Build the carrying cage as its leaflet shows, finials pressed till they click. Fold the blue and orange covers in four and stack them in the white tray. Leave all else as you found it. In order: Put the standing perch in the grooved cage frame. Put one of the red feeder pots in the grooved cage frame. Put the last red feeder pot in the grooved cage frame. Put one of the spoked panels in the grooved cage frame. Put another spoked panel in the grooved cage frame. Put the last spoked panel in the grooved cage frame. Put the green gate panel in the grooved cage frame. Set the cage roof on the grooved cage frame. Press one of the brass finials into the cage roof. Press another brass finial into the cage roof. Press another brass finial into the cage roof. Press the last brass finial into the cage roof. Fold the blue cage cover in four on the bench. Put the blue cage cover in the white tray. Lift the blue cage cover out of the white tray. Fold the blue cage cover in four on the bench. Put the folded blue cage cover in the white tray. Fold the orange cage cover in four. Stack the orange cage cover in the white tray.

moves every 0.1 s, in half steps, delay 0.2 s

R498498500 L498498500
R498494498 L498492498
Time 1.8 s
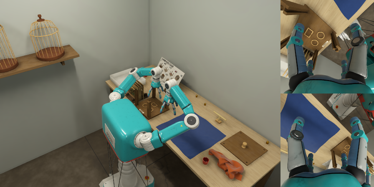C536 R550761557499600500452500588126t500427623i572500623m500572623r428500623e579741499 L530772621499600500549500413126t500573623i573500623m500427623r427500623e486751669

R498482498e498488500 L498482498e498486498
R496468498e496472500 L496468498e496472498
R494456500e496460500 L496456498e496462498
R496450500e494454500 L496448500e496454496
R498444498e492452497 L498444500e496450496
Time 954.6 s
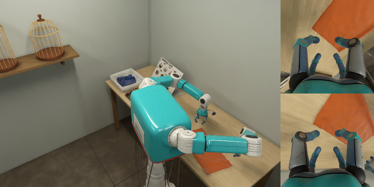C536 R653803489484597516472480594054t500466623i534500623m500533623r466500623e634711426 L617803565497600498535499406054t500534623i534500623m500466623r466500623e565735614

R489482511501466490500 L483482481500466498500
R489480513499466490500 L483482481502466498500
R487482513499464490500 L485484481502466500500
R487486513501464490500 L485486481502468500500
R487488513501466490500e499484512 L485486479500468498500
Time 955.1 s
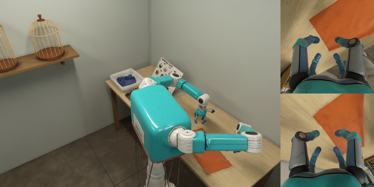C536 R650799492489599511442485580054t500466623i534500623m500533623r466500623e634708428 L613799561498600499562500422054t500534623i534500623m500466623r466500623e565734615

R485488515501466490500 L485488477500466498500
R485488517499466490500 L485490479502466500500
R487490517499464490500 L485492477502466500500
R487494517501464490500 L486494475500466498500
R485496517501468492500 L485496479500470498500
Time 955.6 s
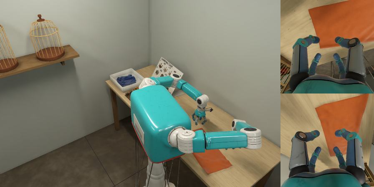C536 R647797497495600508416492553054t500466623i534500623m500533623r466500623e634705432 L609797554499600500585500447054t500534623i534500623m500466623r466500623e566736613

R489496511500480494500 L491496487500482500500
R496496504
L498498498500498500500
hold
hold
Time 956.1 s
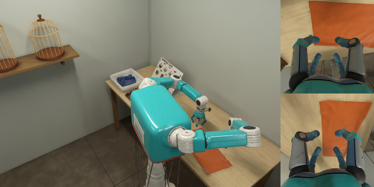C536 R645796499498600508410494543054t500466623i534500623m500533623r466500623e634705433 L608796552500600500591500458054t500534623i534500623m500466623r466500623e566737612

hold
R493498510498486500500 L493498482500486500500
R489498521498470498500 L486498461500470500500
R484500527498464498500e500506530 L485500455500462500500
R484502525498464498500e500506532 L485502457502462500500
R484504525498464498500e498504528 L485504457500462500500
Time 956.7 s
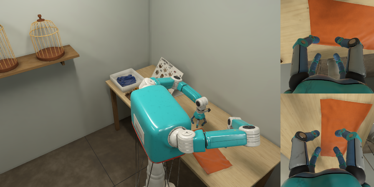C536 R644797502497600507405495530054t500466623i534500623m500533623r466500623e634706437 L606797547500600499596500471054t500534623i534500623m500466623r466500623e568739609

R487506523498464498500 L487506459500462500500
R487508523498464498500 L486508461500464500500
R487508523498464498500 L488508463500464500500
R485510523498464498500 L486512463500462500500
R487510523498464498500 L488512465500462500500
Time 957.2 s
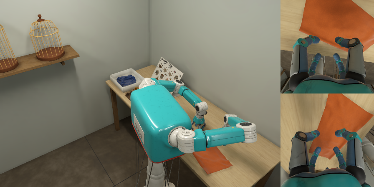C536 R641799509497600505400497497054t500466623i534500623m500533623r466500623e633708444 L603799536500600500600500505054t500534623i534500623m500466623r466500623e570745601

R487512521498464496500 L488512467500462498500
R487514519498464496500 L488514467500464500500
R487516519498466498500e494512528 L490516469500464500500
R487516519498466498500e494514530 L490516469500462500500
R487518519498464498500e492512526 L490518471500462500500
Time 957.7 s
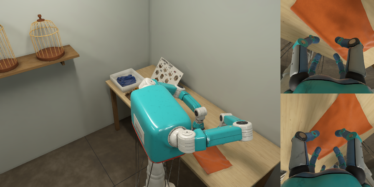C536 R637803514498600502407499464054t500466623i534500623m500533623r466500623e632712451 L600803527500600500592500539054t500534623i534500623m500466623r466500623e571751594

R489518519498464498500e492518526 L490518473500464500500e492526471
R489518519498466498500 L492518473500466498500
R485526517498470498500 L490526475500466500500
R485530517500476498500 L494530476500472500500
R483542517500482500500 L492540475500478500500
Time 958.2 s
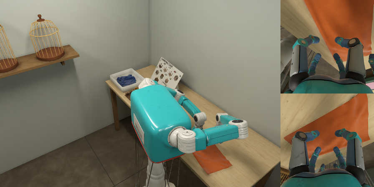C536 R634809519499600500423499436054t500466623i534500623m500533623r466500623e630717458 L598809520500600500574500567054t500534623i534500623m500466623r466500623e569758586

R483552515500484500500 L492546475500480500500
R483558513500484500500 L493552480500480500500
R487560509500486498500 L495556486500482498500
R492558503500490498500e483540519 L497556492500486498500
R496556502500494500500e481540517 L498554498500492500500
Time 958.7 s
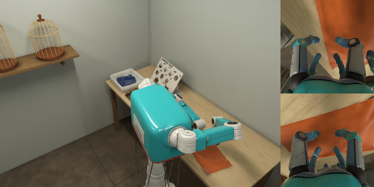C536 R630824524500600500436499423054t500466623i534500623m500533623r466500623e626729464 L597823513500600500557500582054t500534623i534500623m500466623r466500623e566765580

R498550500 L498548500
R500530500 L498530500
hold
R498498500
hold
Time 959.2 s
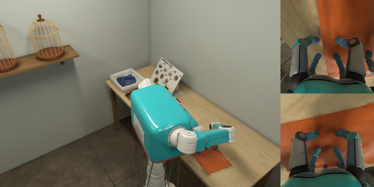C536 R630834524499600499438499422054t500466623i534500623m500533623r466500623e623737467 L597833513500600500554500584054t500534623i534500623m500466623r466500623e563769577

hold
hold
R500500500 L498500500
R500504500 L498506500
R498510500 L498510500
R498512500 L498512500
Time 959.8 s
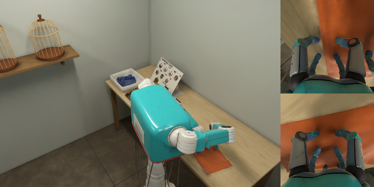C536 R630835524500600500438499422054t500466623i534500623m500533623r466500623e622737467 L597833513500600500554500584054t500534623i534500623m500466623r466500623e563769577

R498510498 L498510500
R498506498 L498506500
L498506500
R498504498
L498504500
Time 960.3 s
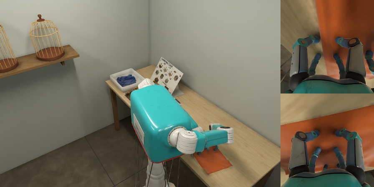C536 R630837524500600500438500422054t500466623i534500623m500534623r466500623e622739467 L597835513501600500554500584054t500534623i534500623m500466623r467500623e562770577

hold
Ri499500500 L498502500r499500501
R498502498
hold
Rr499500501
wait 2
Rt500505500i495500500m500495500r505500500 Lt500495500i495500500m500505500r504500501
L500504502
R496504498t500505500i495500500m500495500r505500500 Li495500500m500505500r504500500
Rt500505500i495500500m500495500r505500500 L500504502t500495500i495500500m500505500r505500500
R496504498t500505500i495500500m500495500r505500500 Lt500495500i495500500m500505500r505500500
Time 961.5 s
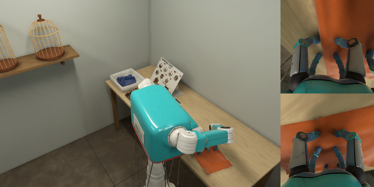C536 R629837524500600500438500422047t500470623i531500623m500531623r469500623e622739467 L597835513501600499554500584048t500531623i530500623m500470623r469500623e562769577

R496504496t500505500i495500500m500495500r505500500 L500502502t500495500i495500500m500505500
Rt500505500i495500500m500494500r505500500 Lt500495500i495500500m500505500r505500500
R498504496t500505500i495500500m500494500r506500500 L498504502t500494500i495500500m500505500r505500500
R498504496t500506500i495500500m500494500r506500500 L498504500t500494500i495500500m500505500r505500500
R498504496t500506500i495500500m500493500r506500500 L500504500t500499500i495500500m500506500r505500500
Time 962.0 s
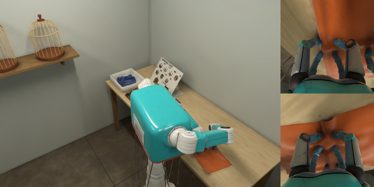C536 R629837524500600500438500422037t500476623i525500623m500527624r473500623e622738467 L598835513501600500554500584037t500527624i524500623m500477623r473500623e563769577

R498504496t500506500i495500500m500493500r506500500 Lt500500499i494500500m500506500r506500500
Rt500506500i495500500m500493499r507500499 L498504500i494500500m500506500r506500500
R498504498t500506500i494500500m500498499r507500500 L498504502i494500500m500506500r503500500
R498502498t500506500i494500500r506500500 L500504504i494500500m500507499r501500500
Rt500506500i494500500r506500500 Li494500499m500508498
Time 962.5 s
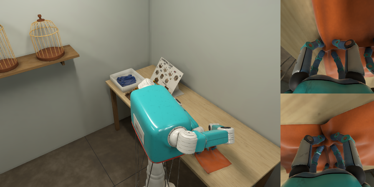C536 R628836524499600500438499422023t500486624i518500624m500523624r481500624e622738466 L598835513501600500554500584029t500525623i516500624m500483625r476500624e563769577

R498504498t500506499i494500499r507500499 Li493500499m500508499
R496504496t500507499i493500499r507500499 L500504504i494500499
R494504496500500500500t500504499i493500499r508500499 Li494500499m500507499
Ri497500498m500498499r504500498 L502504504i493500499m500508499
Rt500511493i484500491m500485494r516500491 Li493500499m500503499
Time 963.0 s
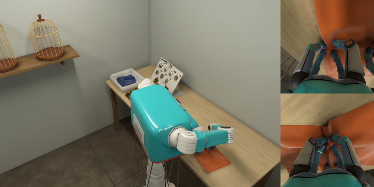C536 R628836524500600500438500422018t500491624i514500624m500522623r485500625e622738466 L598835514500600499554501584023t500525623i510500624m500489625r477500623e563769577

Rt500519487i473500482m500474486r527500482 Li491500500
Rt500524483i467500476m500470481r532500476 Li491500500m500506497r502500499
Rm500475483 Lt500491497i484500490m500518490r514500494
Rt500522484i469500477m500477484 Lt500483492i474500478m500530480r526500486
Lt500478489i468500469m500536472r530500482
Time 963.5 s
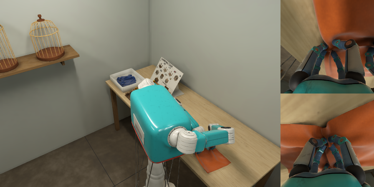C536 R627837523500600500438500422006t500493623i511500623m500512620r490500622e622738466 L598835514500600500554501584020t500524622i506500626m500490625r480500622e563769577

Rr529500478 Lr524500485
Lt500488493i468500472m500534473
hold
R500498498 L498498500
R500490498 L498492500
R500484500 L498484500
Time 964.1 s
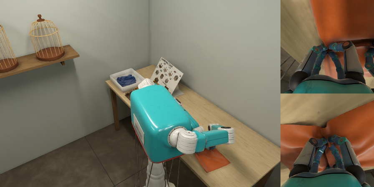C536 R627836523500600500438500422006t500493623i511500623m500512620r490500622e622738466 L599835514500600500554500584009t500514619i505500624m500492624r488500619e563769577

R498482500 L498480500500498498500
R498482500 L498482500
R500482500 L498482498
R500486500 L500486498
hold
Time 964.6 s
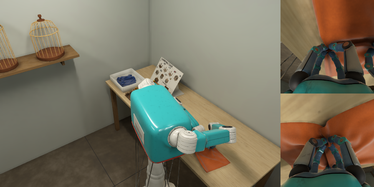C536 R627833523500600500438500422006t500493623i511500623m500512620r490500622e624735465 L599832514501600500553500585009t500514619i505500624m500492624r488500619e564768578

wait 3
L498498500
hold
hold
R498496500 L498494500
R498492500 L498492500
R500484500 L498486500
R500478500 L498480498
R498472500 L500472498
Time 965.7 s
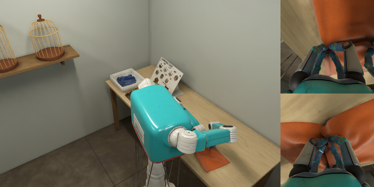C536 R627831523500600500438500422006t500493623i511500623m500512620r490500622e624734465 L599830514500600500553500585009t500514619i505500624m500492624r488500619e564767578

R498466500 L498466500
R498458500 L498458500
R498452500 L500454498
R498448500e510460495 L500448498
R498446500e508456497 L498446500
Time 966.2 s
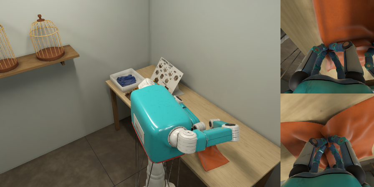C536 R628822524500600500438500422005t500493623i511500623m500512620r490500622e627727463 L599820514501600500553500585009t500514619i505500624m500492624r488500619e566764580

R498444500 L498444500
R498444500 L500446500
R498446500 L500446498
R498444498m500478485 L500444498e522470503
R498444500 L498444498e530458508
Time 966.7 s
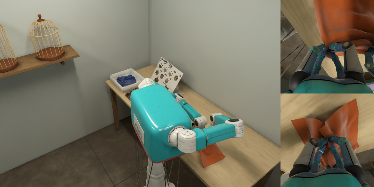C536 R628809524500600500438500422005t500493623i511500623m500512620r490500622e629716461 L599808514501600500553500585009t500514619i505500624m500492624r488500619e570759581

R498444500 L498444500e531448510
R496444500 L498444500500502502500e528446508
R498442500 L500442498e526446506
R498444500 L498444498e524446506
R498444500 L498444500e520452505
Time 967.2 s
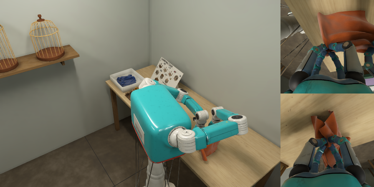C536 R628795524500600500438500422005t500493623i511500623m500512620r490500622e630707458 L599794514500600500554500584009t500514619i505500624m500492624r488500619e577746583

R498448500 L500448500e518454503
R496452500 L500450498e516452503
R498456498 L498456498e512460501
R498462500 L498462498m500534473e508474501
R496470500 L498470500e506478500
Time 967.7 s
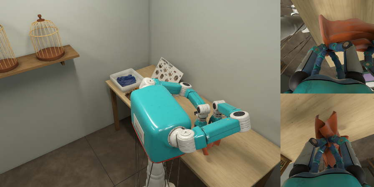C536 R628780524500600500438500422005t500493623i511500623m500512620r490500622e630699456 L599779514500600500554500584009t500514619i505500624m500492624r488500619e582734584

R498474500 L498476500e506474502
R498482500 L498482500e506472502
R498490498 L498490498e504480502
hold
R498496500 L500496500
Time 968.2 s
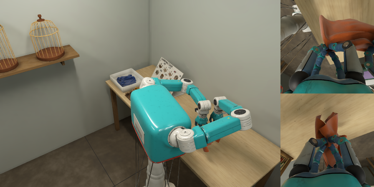C536 R628775524500600500438500422005t500493623i511500623m500512620r490500622e630696455 L599774514500600500554500584009t500514619i505500624m500492624r488500619e583727585

R498496500500500498500
hold
hold
hold
R498498500
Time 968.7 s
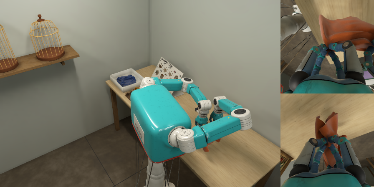C536 R628775524501600500438500422005t500493623i511500623m500512620r490500622e630696455 L599774514499600500554500584009t500514619i505500624m500492624r488500619e583727585

hold
hold
hold
hold
hold
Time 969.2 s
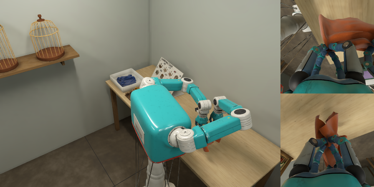C536 R628775524501600500438500422005t500493623i511500623m500512620r490500622e630696455 L599774514499600500554500584009t500514619i505500624m500492624r488500619e583727585

hold
hold
hold
hold
hold
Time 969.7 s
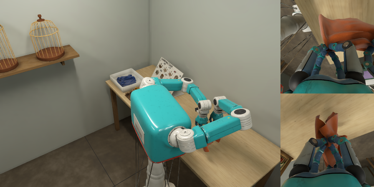C536 R628775524501600500438500422005t500493623i511500623m500512620r490500622e630696455 L599774514499600500554500584009t500514619i505500624m500492624r488500619e583727585

hold
hold
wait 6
R498494498 L498496500
R500492496500502500500 L498492500500502498500
R501488492500506500500 L498488498498506496500
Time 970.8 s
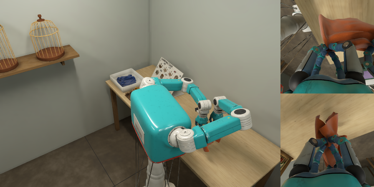C536 R628775524501600500438500422005t500493623i511500623m500512620r490500622e630696455 L599774514500600500554500584009t500514619i505500624m500492624r488500619e583727585

R503484490500508500500 L500484498498508496500
R505476486498510500500 L500478498498510494500
R505472482498512500500 L500474498499514492500
R505468478498514498500 L502468496499516490500
R508464476498518498500 L504464494497518490500
